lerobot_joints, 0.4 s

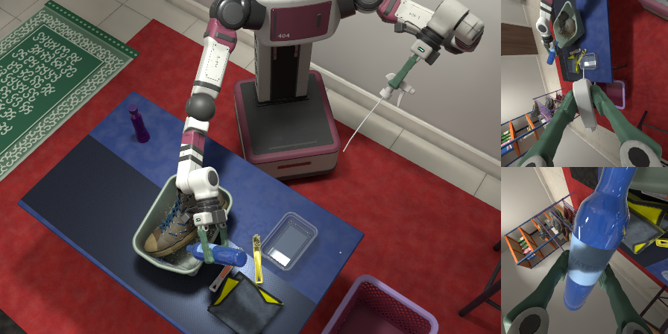R joints 45 31 38 -121 25 103, 726 -344 210, 91 2 -41, -29 74 -60, 40. L joints 53 62 104 -79 98 97, 419 192 464, 36 -61 -71, -60 43 -68, 19. Torso joints 460. Camera 1237 -305 1570, -49 6 -87, 16 99 -2
{"right_j1.pos": 44.5, "right_j2.pos": 31.5, "right_j3.pos": 37.7, "right_j4.pos": -121.3, "right_j5.pos": 25.3, "right_j6.pos": 103.4, "right_grip.pos": 40, "left_j1.pos": 52.8, "left_j2.pos": 62.0, "left_j3.pos": 104.3, "left_j4.pos": -79.5, "left_j5.pos": 97.7, "left_j6.pos": 97.3, "left_grip.pos": 19, "t1.pos": 459.6}

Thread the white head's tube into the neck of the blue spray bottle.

{"right_j1.pos": 46.8, "right_j2.pos": 32.6, "right_j3.pos": 33.6, "right_j4.pos": -116.6, "right_j5.pos": 25.2, "right_j6.pos": 106.4, "right_grip.pos": 33, "left_j1.pos": 52.8, "left_j2.pos": 62.1, "left_j3.pos": 104.3, "left_j4.pos": -79.4, "left_j5.pos": 97.7, "left_j6.pos": 97.3, "left_grip.pos": 1, "t1.pos": 459.7}
